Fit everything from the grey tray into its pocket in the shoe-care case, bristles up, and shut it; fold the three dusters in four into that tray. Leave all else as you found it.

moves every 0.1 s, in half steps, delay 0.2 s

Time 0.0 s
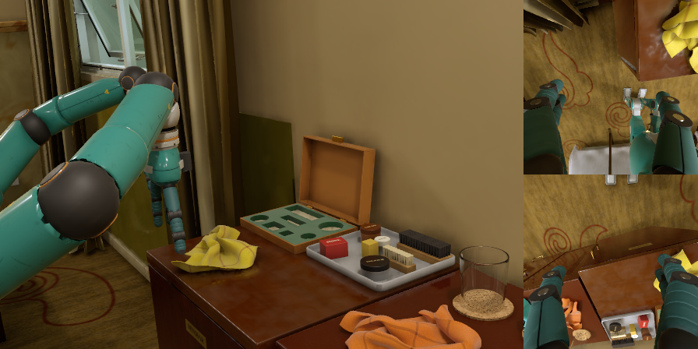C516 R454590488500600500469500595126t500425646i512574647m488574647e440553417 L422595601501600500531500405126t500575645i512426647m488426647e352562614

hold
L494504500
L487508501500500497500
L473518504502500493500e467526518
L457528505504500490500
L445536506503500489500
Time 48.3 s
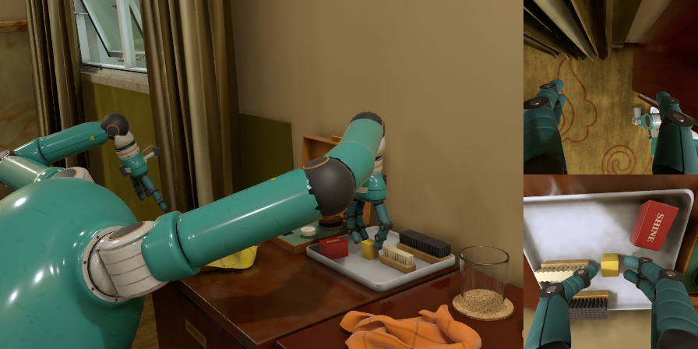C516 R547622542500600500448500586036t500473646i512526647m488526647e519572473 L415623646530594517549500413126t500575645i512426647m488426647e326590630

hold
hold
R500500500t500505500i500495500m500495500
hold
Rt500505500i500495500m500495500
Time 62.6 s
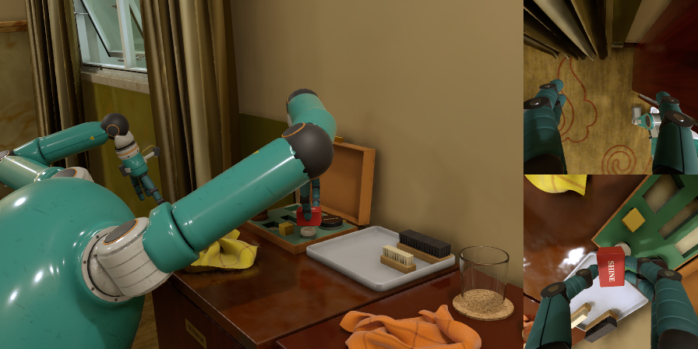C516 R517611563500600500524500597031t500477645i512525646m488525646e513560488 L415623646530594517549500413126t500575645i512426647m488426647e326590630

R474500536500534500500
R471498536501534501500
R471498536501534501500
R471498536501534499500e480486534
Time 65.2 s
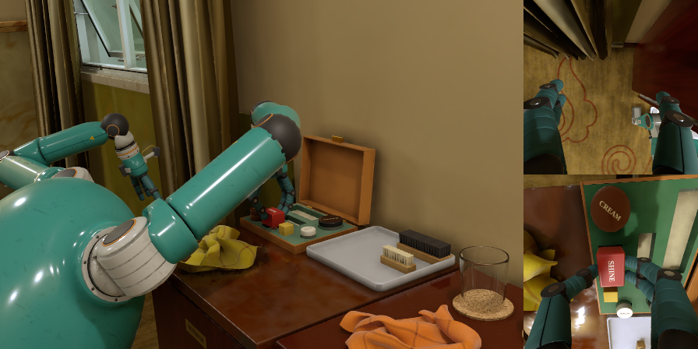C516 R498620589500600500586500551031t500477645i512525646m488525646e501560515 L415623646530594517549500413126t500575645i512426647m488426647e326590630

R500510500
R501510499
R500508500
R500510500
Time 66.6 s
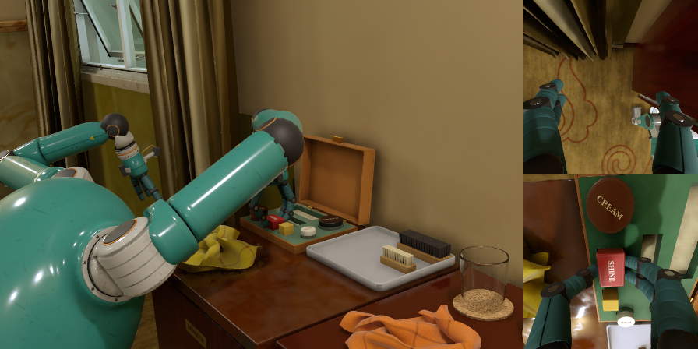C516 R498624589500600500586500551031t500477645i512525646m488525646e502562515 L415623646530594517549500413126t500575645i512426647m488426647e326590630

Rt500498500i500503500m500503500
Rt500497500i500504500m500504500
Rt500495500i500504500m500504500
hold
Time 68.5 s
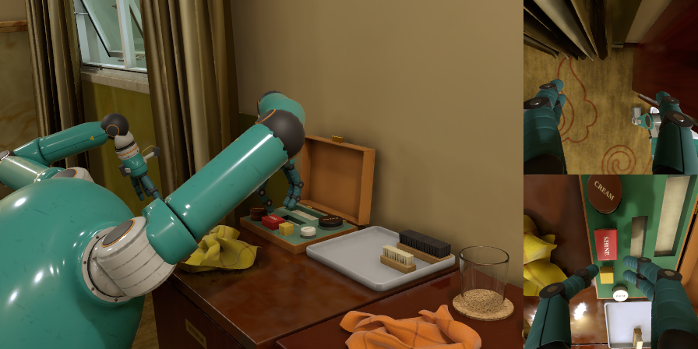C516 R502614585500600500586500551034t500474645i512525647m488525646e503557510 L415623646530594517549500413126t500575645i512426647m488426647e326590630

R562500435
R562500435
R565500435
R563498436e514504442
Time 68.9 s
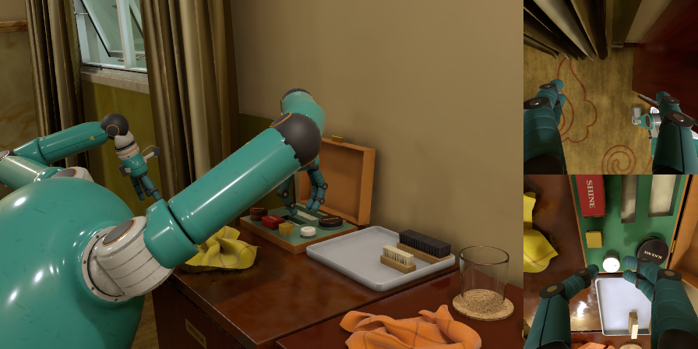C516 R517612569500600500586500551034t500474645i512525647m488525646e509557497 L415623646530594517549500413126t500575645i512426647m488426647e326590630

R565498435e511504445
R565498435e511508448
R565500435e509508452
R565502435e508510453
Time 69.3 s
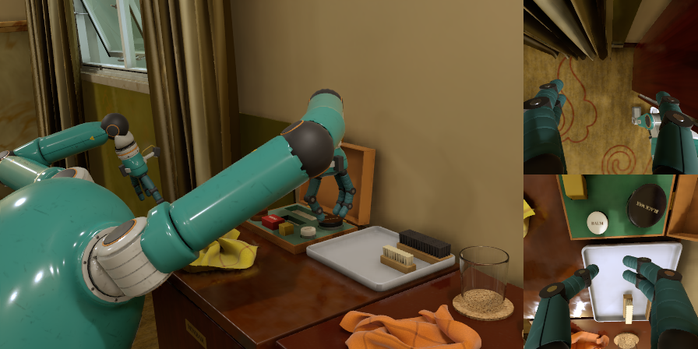C516 R529611557500600500586500551034t500474645i512525647m488525646e513558484 L415623646530594517549500413126t500575645i512426647m488426647e326590630

R562500435500500500500e506510458
R561500436e505510462
R558502442e505510470
R553506446e505512473
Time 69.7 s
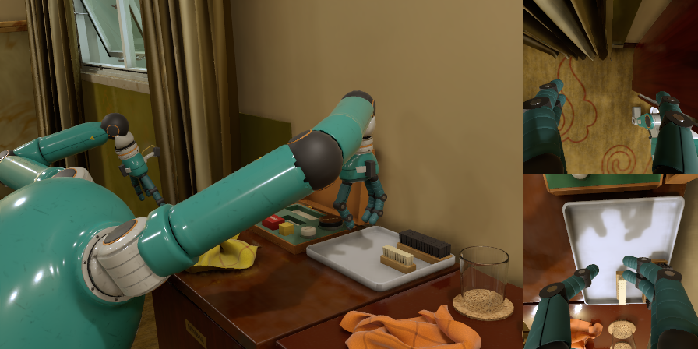C516 R545611541500600500586500551034t500474645i512525647m488525646e514561474 L415623646530594517549500413126t500575645i512426647m488426647e326590630

R542510457e503510480
R532514469
R524516476
R520516481
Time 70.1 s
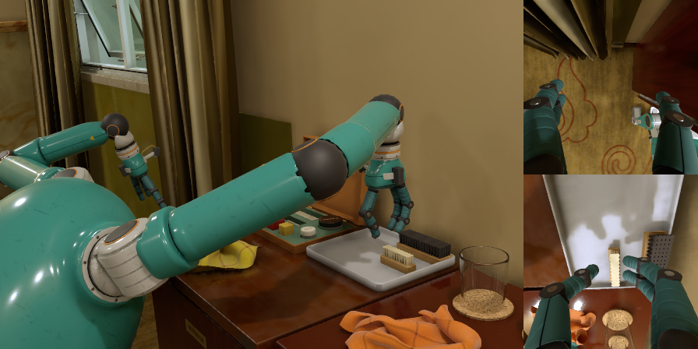C516 R554613531500600500586500551034t500474645i512525647m488525646e515563468 L415623646530594517549500413126t500575645i512426647m488426647e326590630

R514514486
R509508492
hold
hold
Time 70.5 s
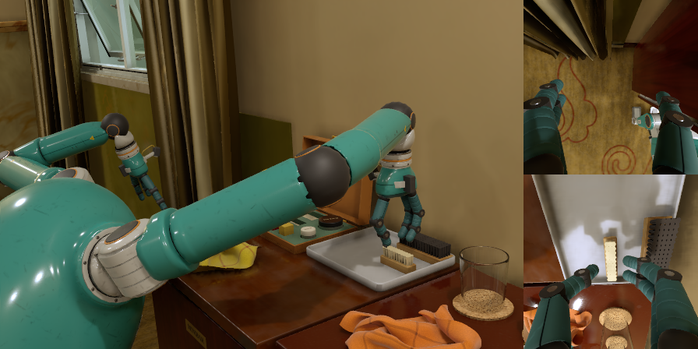C516 R559616527500600500586500551034t500474645i512525647m488525646e516565466 L415623646530594517549500413126t500575645i512426647m488426647e326590630

hold
R500502500
R500506500
R501512499
R501518499
R501522499
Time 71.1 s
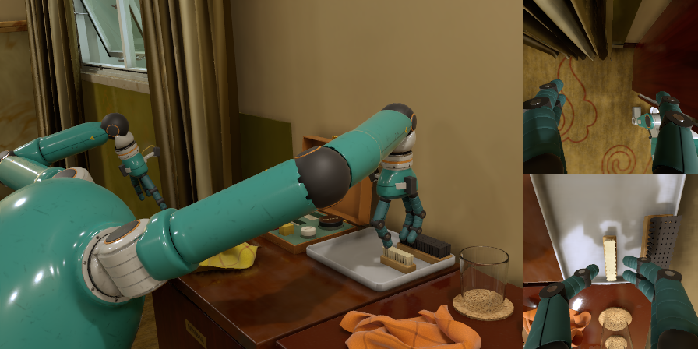C516 R559617527500600500586500551034t500474645i512525647m488525646e516565466 L415623646530594517549500413126t500575645i512426647m488426647e326590630

R501522499
R501520499
R501518499
R500514500
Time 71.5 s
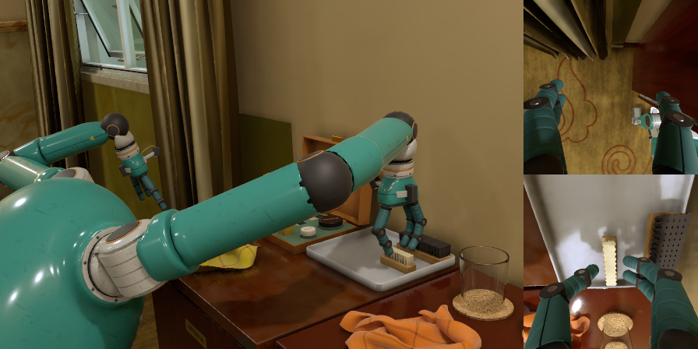C516 R559621526500600500586500551034t500474645i512525647m488525646e517567465 L415623646530594517549500413126t500575645i512426647m488426647e326590630

R500510500
hold
hold
hold
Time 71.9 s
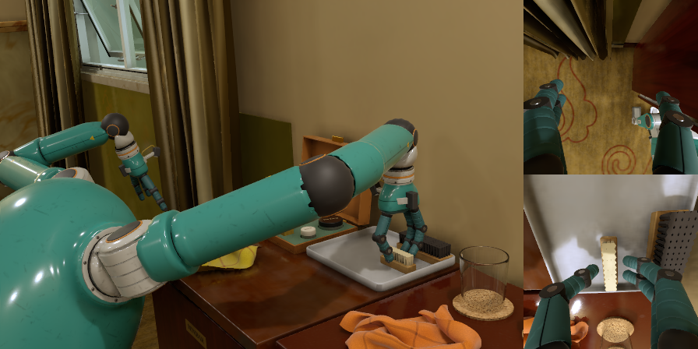C516 R560624526500600500586500551034t500474645i512525647m488525646e517568465 L415623646530594517549500413126t500575645i512426647m488426647e326590630

Rt500505500i500495500m500496500
hold
Rt500505500i500495500m500496500
Rt500505500i500495500m500496500
Rt500505500i500495500m500496500
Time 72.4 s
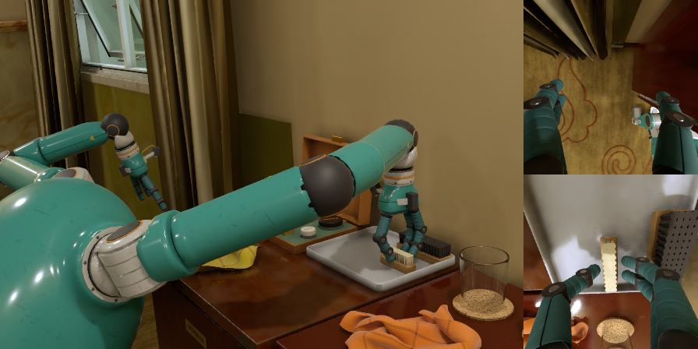C516 R560624526500600500586500551028t500478645i512522647m488522646e517569465 L415623646530594517549500413126t500575645i512426647m488426647e326590630

Rt500505500i500495500m500496500
Rt500505500i500495500m500496500
Rt500502500i500499500m500496500
Rt500499500m500499500
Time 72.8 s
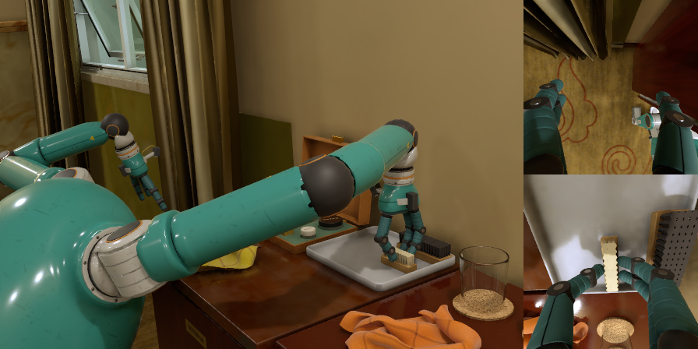C516 R560624526500600500586500551018t500483645i512517647m488519646e517569465 L415623646530594517549500413126t500575645i512426647m488426647e326590630

Rt500505498i500496498m500498499
Rt500509496i500493497m500495498
Rt500513495i500491497m500493497
hold
Rt500510496
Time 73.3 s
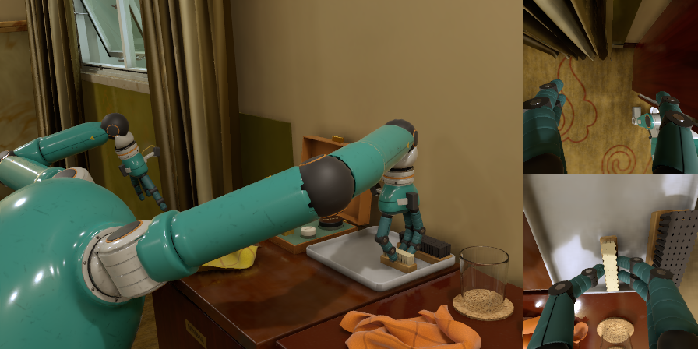C516 R560624526500600500586500551015t500484646i512516647m488517646e517569465 L415623646530594517549500413126t500575645i512426647m488426647e326590630

Ri500491497m500492498
hold
hold
R500494500
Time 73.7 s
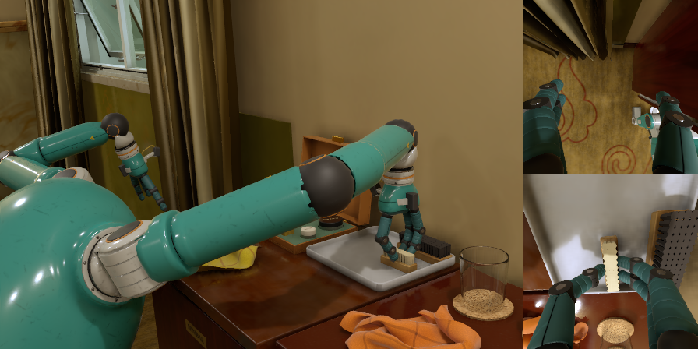C516 R560624526500600500586500551013t500485645i512515646m488516646e517569465 L415623646530594517549500413126t500575645i512426647m488426647e326590630

R500488500
R499476501
R497468503
R491460511e491476511
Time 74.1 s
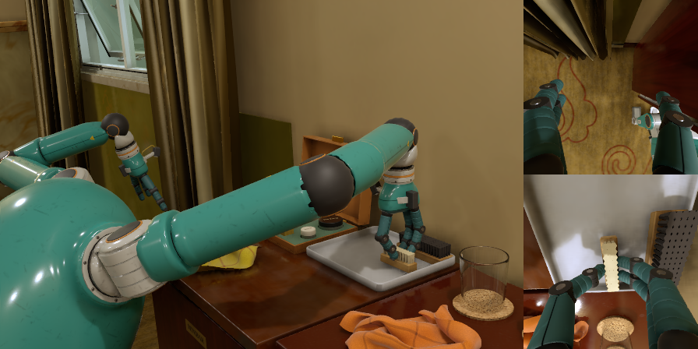C516 R560623526500600500586500551013t500485645i512515646m488516646e517568465 L415623646530594517549500413126t500575645i512426647m488426647e326590630

R484456521e491476517
R474462536e494480525
R467474549
R459484559
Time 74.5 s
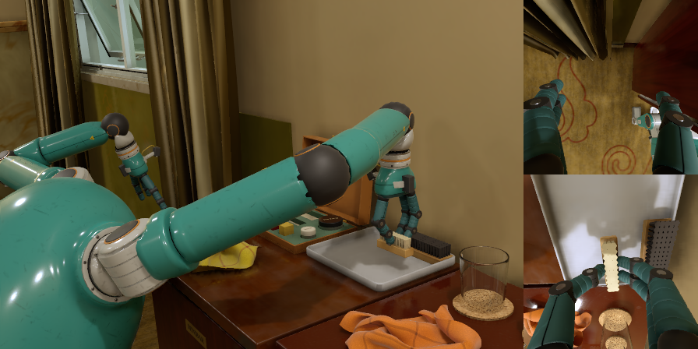C516 R558615528500600500586500551013t500485645i512515646m488516647e516564467 L415623646530594517549500413126t500575645i512426647m488426647e326590630

R455494566
R455498566
R454498567e494492545
R454498567e491490548
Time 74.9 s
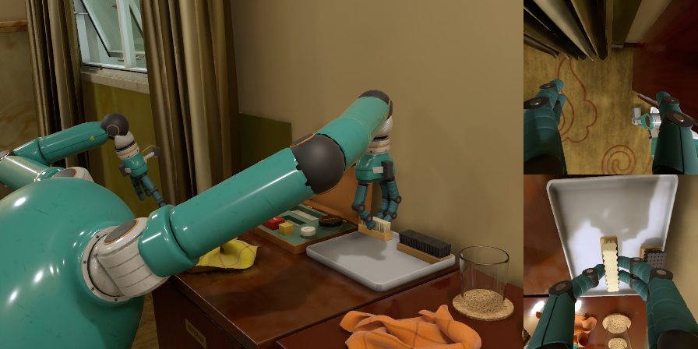C516 R549611540500600500586500551013t500485645i512515646m488516647e515562475 L415623646530594517549500413126t500575645i512426647m488426647e326590630

R455500566e489492549
R455500566e488494551
R456500567e486496552
R456498567e483496555
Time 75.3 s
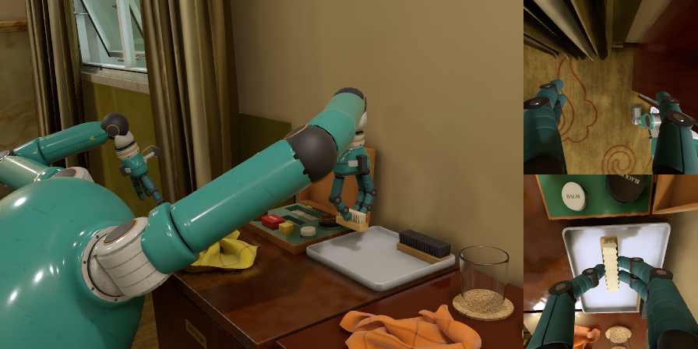C516 R539611555500600500586500551013t500485645i512515646m488516647e513560485 L415623646530594517549500413126t500575645i512426647m488426647e326590630

R454500567
R455500566
R455500566
R454500567
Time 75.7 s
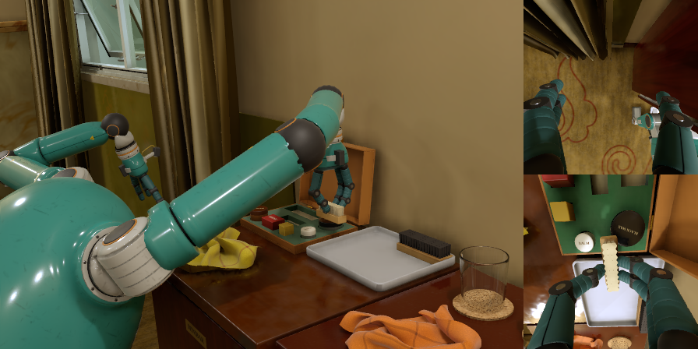C516 R530611569500600500586500551013t500485645i512515646m488516647e510559498 L415623646530594517549500413126t500575645i512426647m488426647e326590630

R454498567
R456500564e464500560
R459502562
R464508552501500499500
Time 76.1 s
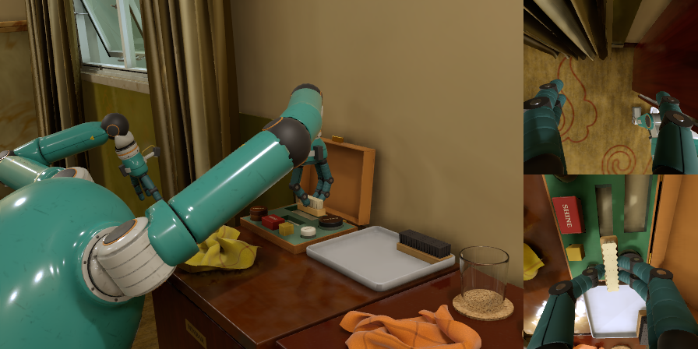C516 R520611583500600500586500551013t500485645i512515646m488516647e504561511 L415623646530594517549500413126t500575645i512426647m488426647e326590630

R472516541
R483522528
R488524517
R494522508
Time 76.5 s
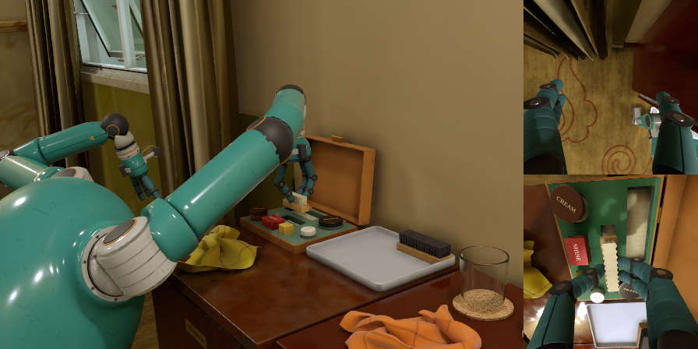C516 R512612595500600500586500551013t500485645i512515646m488516647e497562522 L415623646530594517549500413126t500575645i512426647m488426647e326590630

R497518503m500492496
R500514500
R500508500
R500504500
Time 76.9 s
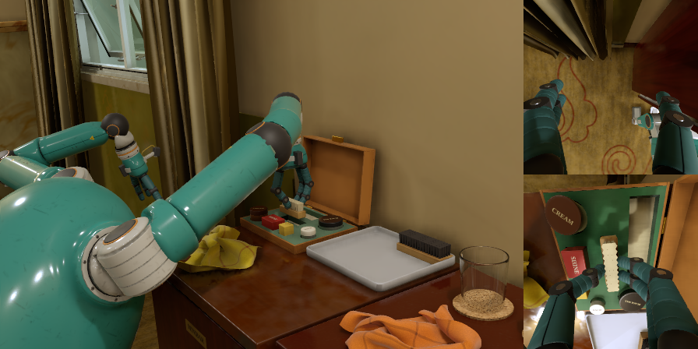C516 R510617597500600500586500551013t500485645i512515646m488516646e497565524 L415623646530594517549500413126t500575645i512426647m488426647e326590630

hold
hold
hold
R501500499500502500500
R500502497500504500500
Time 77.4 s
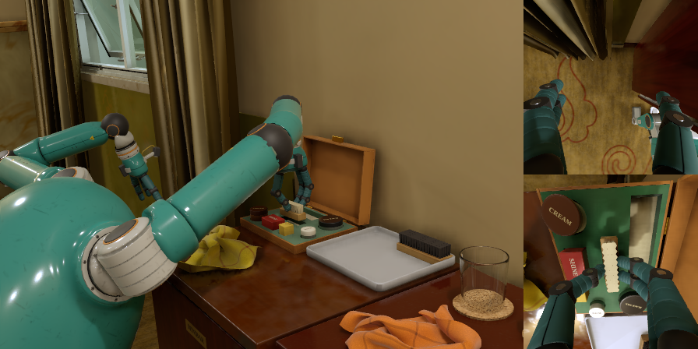C516 R510618597500600500586500551013t500485645i512515646m488516646e498565524 L415623646530594517549500413126t500575645i512426647m488426647e326590630

R500504497500504500500
R499504496500504500500
R499506496500504500500
R500508497
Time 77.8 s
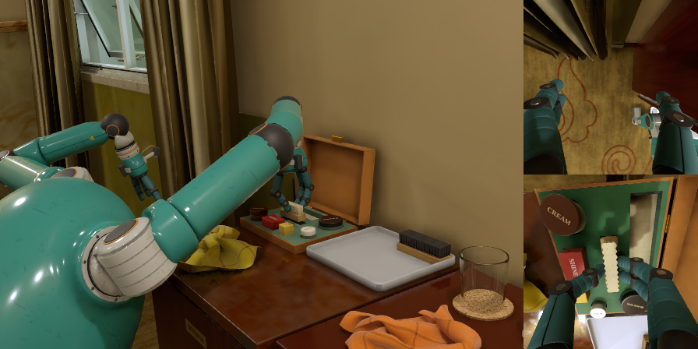C516 R510619597500600500587500549013t500485645i512515646m488516646e498565523 L415623646530594517549500413126t500575645i512426647m488426647e326590630

R500510500
R501508501
R500508500
R500508500
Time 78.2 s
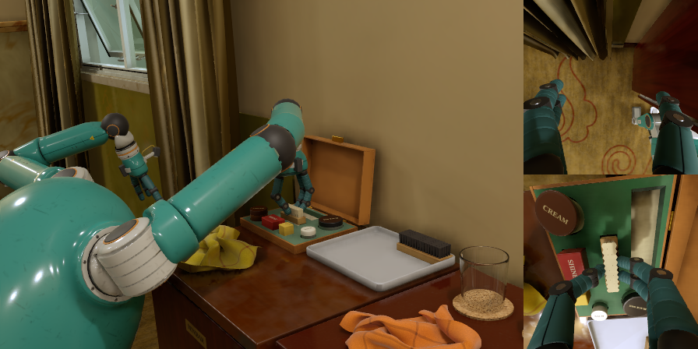C516 R510621596500600500588500548013t500485645i512515646m488516646e499566522 L415623646530594517549500413126t500575645i512426647m488426647e326590630

R500508500
R500508500
R500508500
R500506500
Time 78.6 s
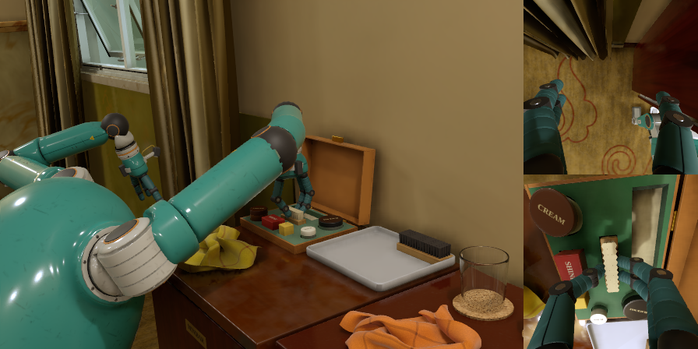C516 R510622596500600500588499548013t500485645i512515646m488516646e499567522 L415623646530594517549500413126t500575645i512426647m488426647e326590630

R500504500
R500504500
hold
hold
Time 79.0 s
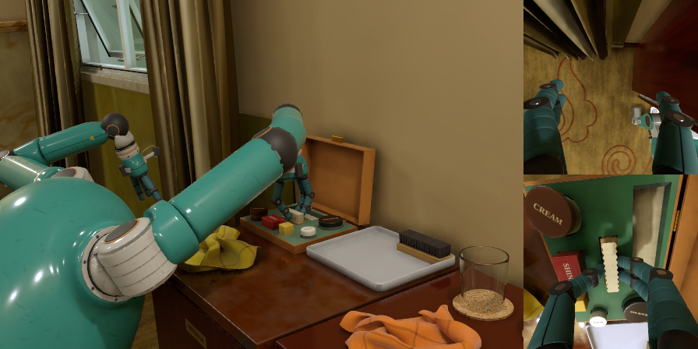C516 R510624596500600500588499548013t500485645i512515646m488516646e500567522 L415623646530594517549500413126t500575645i512426647m488426647e326590630

hold
Rt500505499i500495499m500496499
Rt500501500i500499500m500499500
Rt500499500i500502500m500502500
Rt500497500i500503500m500503500
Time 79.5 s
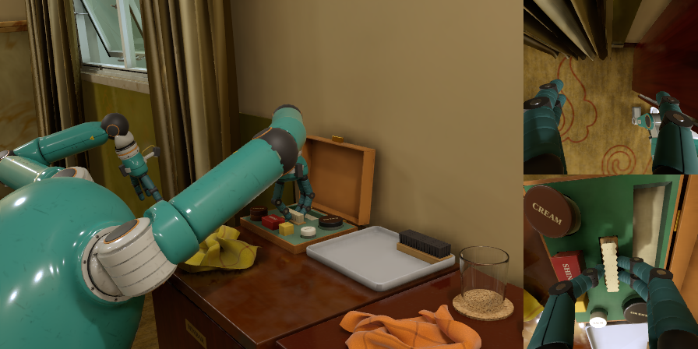C516 R510624596500600500588499548015t500485646i512516647m488517646e500567522 L415623646530594517549500413126t500575645i512426647m488426647e326590630

Rt500496500i500504500m500504500
Ri500504500m500504500
Rt500496500m500501500
hold
Rm500500501
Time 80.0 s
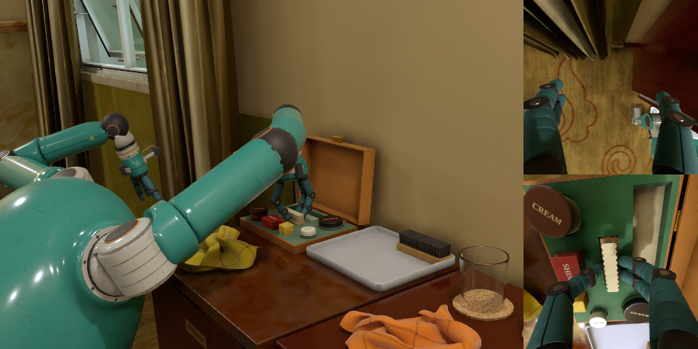C516 R510624596500600500588500548022t500481646i512520647m488520646e500567522 L415623646530594517549500413126t500575645i512426647m488426647e326590630

Rt500499500
hold
Rt500499500
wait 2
R500492500
R500482500e491486503
R499470499
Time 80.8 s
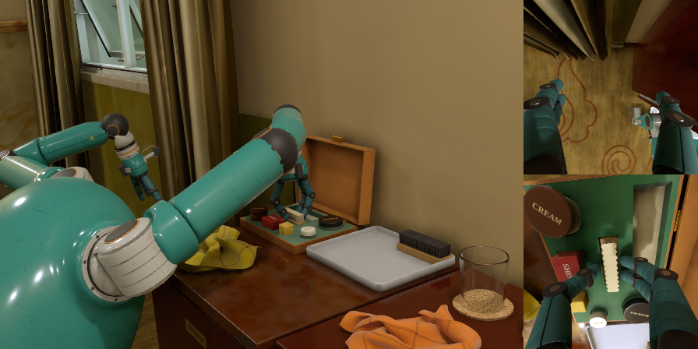C516 R510624596500600500588500548027t500477646i512521647m488521647e500567522 L415623646530594517549500413126t500575645i512426647m488426647e326590630

R500464500
R500468500
R499478501
R500488500
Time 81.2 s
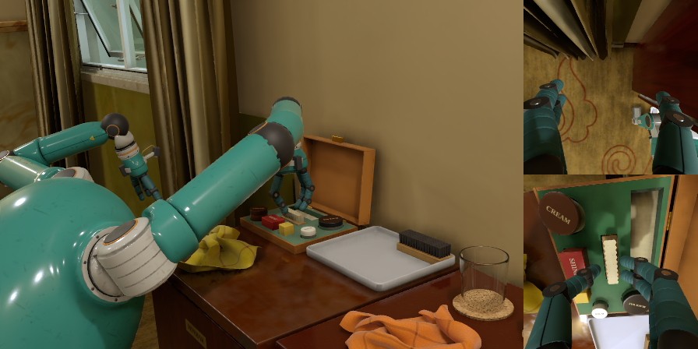C516 R510618596500600500588499548027t500477646i512521647m488521647e498564522 L415623646530594517549500413126t500575645i512426647m488426647e326590630

hold
hold
R504494496500496500500t500497500i500504500m500504500
R507488490500492500500t500488500i500512500m500512500
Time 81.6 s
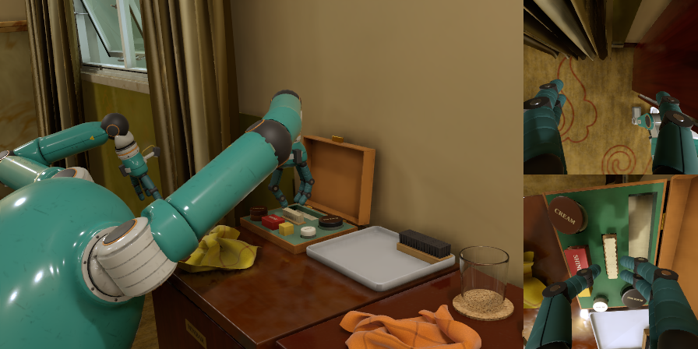C516 R510615596500600500588500548027t500477646i512521647m488521647e497563523 L415623646530594517549500413126t500575645i512426647m488426647e326590630

R514482480500486500500t500480500i500520500m500520500
R520480472500480500500t500475500i500525500m500525500
R523484466499476499500t500473500i500527500m500527500
R523490464500474497500t500473499i500527499m500527499
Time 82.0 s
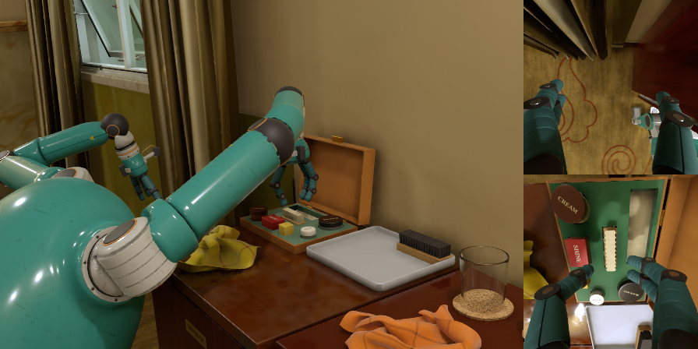C516 R512612593500600500584499554055t500463646i512535647m488535647e498562521 L415623646530594517549500413126t500575645i512426647m488426647e326590630

R525494462500474497500t500475499i500526499m500526499
R526496461500474497500e519490459
R525498462500474497500t500493500e516488459
R525498462499474496500t500497500
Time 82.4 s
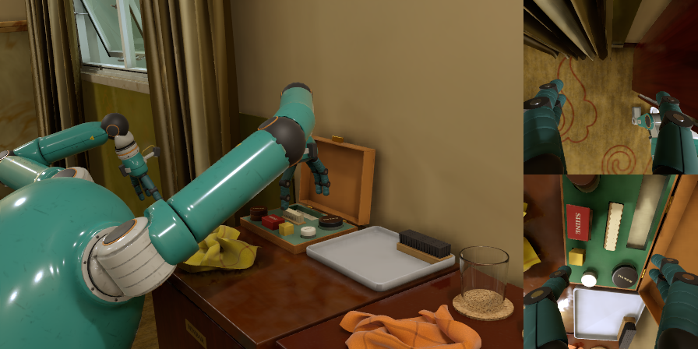C516 R518610585502600501572498569122t500430646i512569647m488569647e503561513 L415623646530594517549500413126t500575645i512426647m488426647e326590630

R526498461499474496500
R526498461500474497500
R526498461501474496500
R525498462501474496500
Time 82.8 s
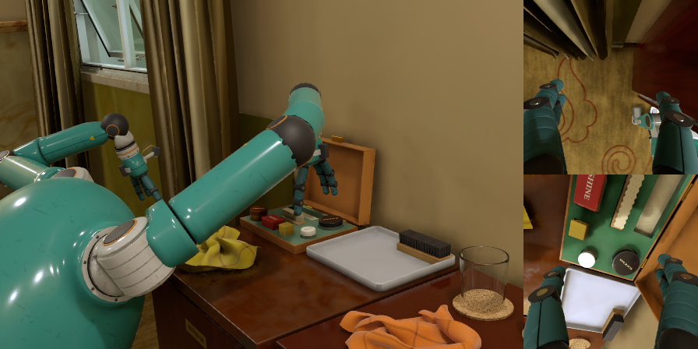C516 R523610577505600501557496582126t500425646i512574646m488574647e507559504 L415623646530594517549500413126t500575645i512426647m488426647e326590630

R526498461500472497500
R525498462500474497500
R525498462499474496500
R526498461499474496500e506496458
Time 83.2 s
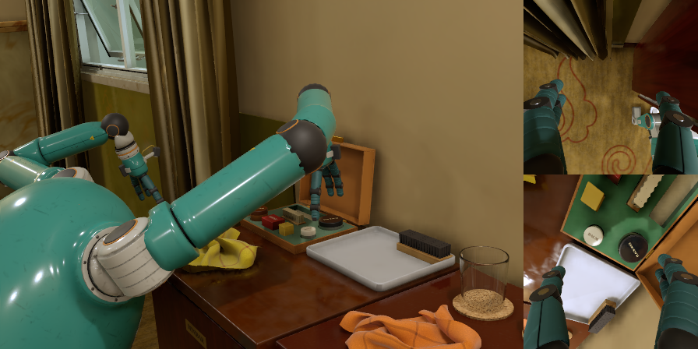C516 R529609569507600503539494592126t500424645i512574646m488574647e511560495 L415623646530594517549500413126t500575645i512426647m488426647e326590630

R526498461500474497500
R525496462501474496500
R528498462500474494500
R532500464499474496500
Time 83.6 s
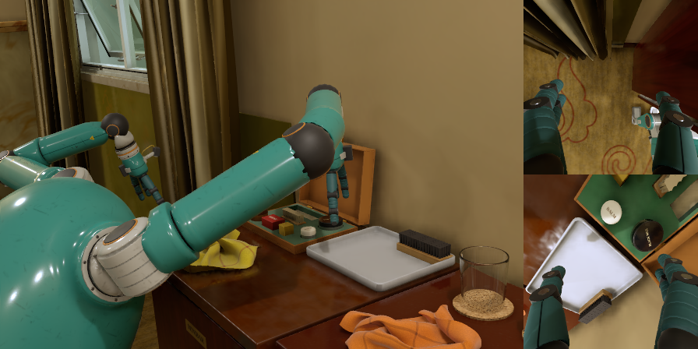C516 R534609561509599505520493598126t500424645i512574646m488574647e513560486 L415623646530594517549500413126t500575645i512426647m488426647e326590630

R537502467499474496500
R546502470497474494500
R547502471499474493500
R549504473499474493500
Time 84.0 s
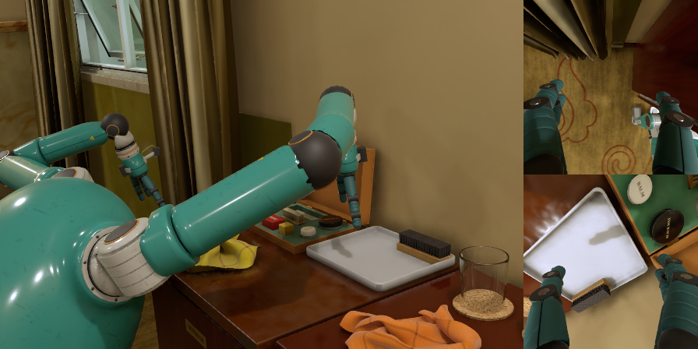C516 R542609553512599507500493600126t500424645i512574646m488574647e515562479 L415623646530594517549500413126t500575645i512426647m488426647e326590630

R550502471499474493500e502504482
R550504471499474493500
R549502473499474493500
R549504473499476493500
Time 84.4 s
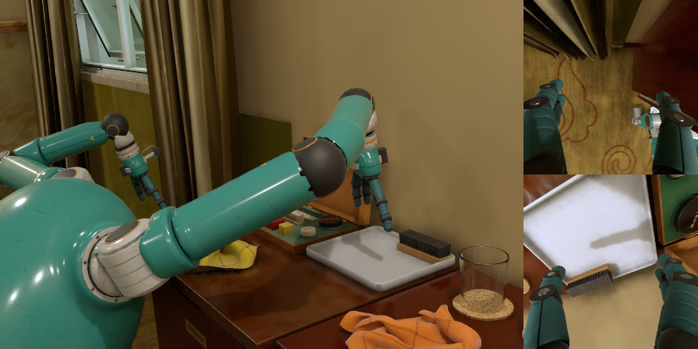C516 R551609548515599508483495598126t500424645i512574646m488574647e516564474 L415623646530594517549500413126t500575645i512426647m488426647e326590630

R549504473499476493500
R549504473499476493500
R543506478499478496500
R538510485499484496500
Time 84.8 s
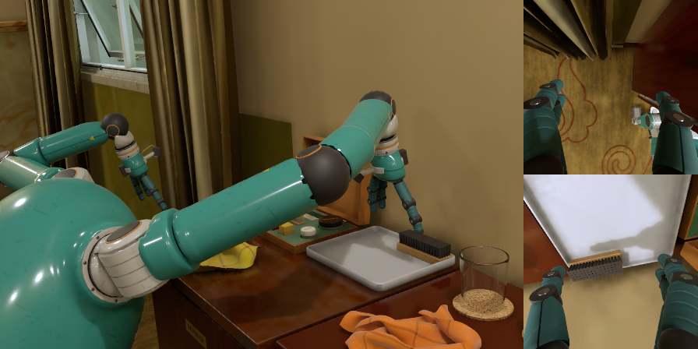C516 R563610541518598510462497592126t500424645i512574646m488574647e517566471 L415623646530594517549500413126t500575645i512426647m488426647e326591630

R533514491499488496500
R528516495499492499500
R524516496499496499500
R523514498499496499500
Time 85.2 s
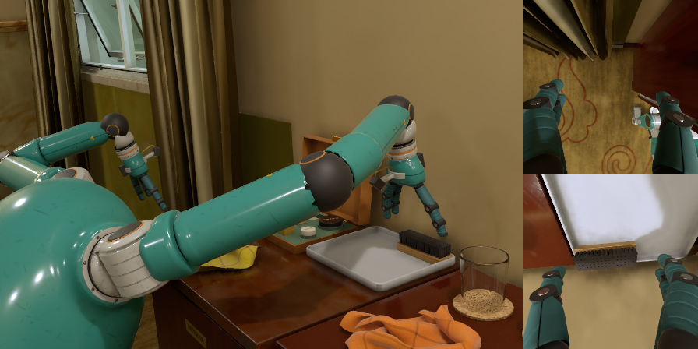C516 R571613538519597512451499587126t500424645i512574646m488574647e518569471 L415623646530594517549500413126t500575645i512426647m488426647e326591630

R517510497
R510506499
R504502501
hold
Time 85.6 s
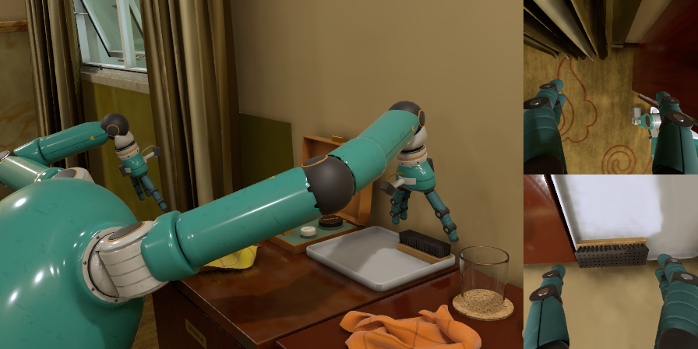C516 R576615537519597511449500586126t500424645i512574646m488574647e518571473 L415623646530594517549500413126t500575645i512426647m488426647e326590630

hold
hold
R500502500
R500504500
R499508501e499496499
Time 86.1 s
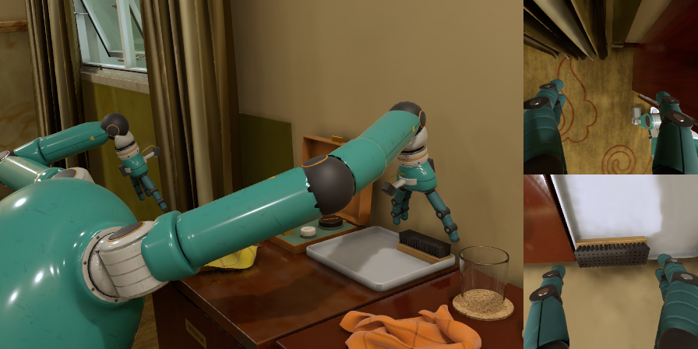C516 R576615538519597511449500586126t500424645i512574646m488574647e519571473 L415623646530594517549500413126t500575645i512426647m488426647e326590630

R499510501
R499510501
R499512501
R499512501
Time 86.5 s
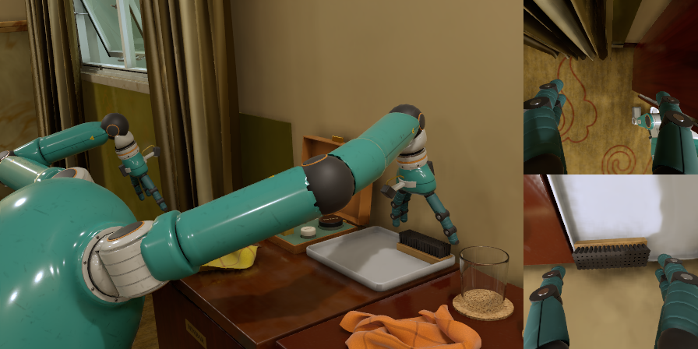C516 R576617538519597511450500586126t500424645i512574646m488574647e518571473 L415623646530594517549500413126t500575645i512426647m488426647e326590630

R500512500500498500500
R500512500
R500512500
R500512500
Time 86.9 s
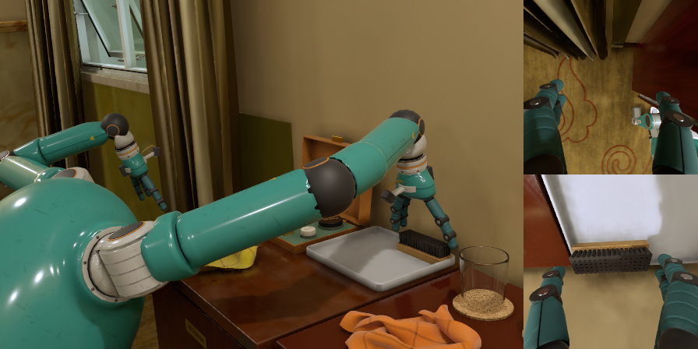C516 R575620538519597512449500586126t500424645i512574646m488574647e519572473 L415623646530594517549500413126t500575645i512426647m488426647e326590630

R500512500
R500512500
R500510500
R500508500
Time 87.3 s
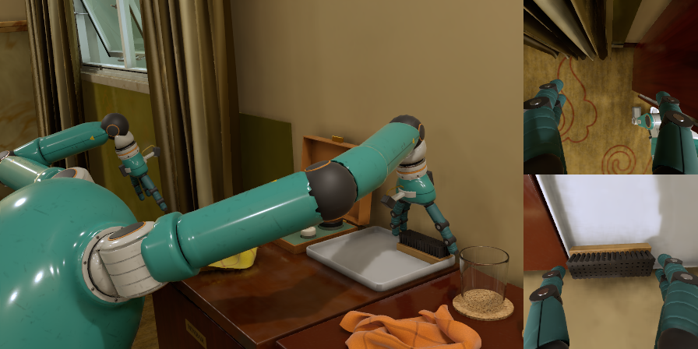C516 R575622538519597511449500586126t500424645i512574646m488574647e519573472 L415623646530594517549500413126t500575645i512426647m488426647e326590630

hold
R500502500
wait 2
Rt500503500i500497500m500497500
Rt500505500i500494500m500495500
